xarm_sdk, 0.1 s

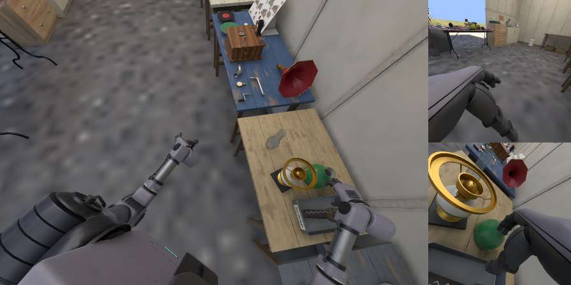R 536 -421 878, 10 -21 -97, 91 42 0, 70, tips 15 4 124, 24 89 125, 5 89 125, -11 40 66, -27 38 59. L 441 366 777, 64 10 -76, 12 -99 -3, 96, tips 15 12 123, 26 -105 124, 5 -106 125, -16 -106 122, -40 -102 103. Base. Camera 209 31 1596, 33 21 -92, 53 -85 0
right.set_servo_cartesian([536.0, -420.8, 877.9, -179.9, 13.6, 115.1])
right.set_gripper_position(620)
right.move_thumb(14.9, 4.1, 124.0)
right.move_index(24.3, 88.9, 125.3)
right.move_middle(5.0, 89.1, 125.1)
right.move_ring(-11.3, 40.1, 65.7)
right.move_little(-27.1, 37.8, 59.1)
left.set_servo_cartesian([441.3, 366.1, 776.8, -177.5, -40.0, 5.5])
left.set_gripper_position(850)
left.move_thumb(15.0, 12.0, 123.1)
left.move_index(25.9, -105.4, 124.4)
left.move_middle(5.0, -106.2, 125.3)
left.move_ring(-16.1, -106.4, 121.7)
left.move_little(-39.7, -102.0, 103.2)
base.move(0.0, 0.0, 0.0)

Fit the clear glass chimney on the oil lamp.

right.set_servo_cartesian([573.2, -391.5, 905.0, -181.8, 6.2, 110.3])
right.set_gripper_position(618)
right.move_thumb(15.0, 4.7, 124.0)
right.move_index(24.5, 89.1, 125.3)
right.move_middle(5.0, 89.0, 125.1)
right.move_ring(-11.5, 40.1, 65.8)
right.move_little(-27.2, 38.0, 58.9)
left.set_servo_cartesian([441.5, 365.8, 776.9, -177.6, -40.0, 5.5])
base.move(0.0, -0.1, 0.0)
